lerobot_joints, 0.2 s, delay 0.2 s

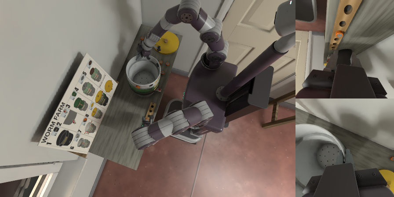R joints -4 31 10 112 -93 -15 65, 516 -95 281, 40 29 -87, 59 -81 1, 10. L joints 45 64 13 122 -77 -43 123, 330 246 106, 40 -54 -74, 91 24 32, 42. Torso joints 804. Base. Camera 225 455 1310, 12 -28 -95, -94 -35 -2
{"right_j1.pos": -4.5, "right_j2.pos": 30.7, "right_j3.pos": 10.0, "right_j4.pos": 112.2, "right_j5.pos": -93.4, "right_j6.pos": -14.8, "right_j7.pos": 65.4, "right_grip.pos": 10, "left_j1.pos": 44.6, "left_j2.pos": 63.6, "left_j3.pos": 13.1, "left_j4.pos": 122.2, "left_j5.pos": -76.7, "left_j6.pos": -43.1, "left_j7.pos": 123.3, "left_grip.pos": 44, "t1.pos": 803.7, "forward.pos": 0.0, "left.pos": 0.0, "turn_left.pos": 0.0}

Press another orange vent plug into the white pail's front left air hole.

{"right_j1.pos": -4.3, "right_j2.pos": 30.9, "right_j3.pos": 10.2, "right_j4.pos": 112.0, "right_j5.pos": -93.2, "right_j6.pos": -15.2, "right_j7.pos": 65.3, "right_grip.pos": 0, "left_j1.pos": 50.3, "left_j2.pos": 71.4, "left_j3.pos": 10.7, "left_j4.pos": 123.4, "left_j5.pos": -67.0, "left_j6.pos": -44.4, "left_j7.pos": 140.7, "left_grip.pos": 44, "t1.pos": 805.4, "forward.pos": 0.2, "left.pos": 0.2, "turn_left.pos": 0.0}
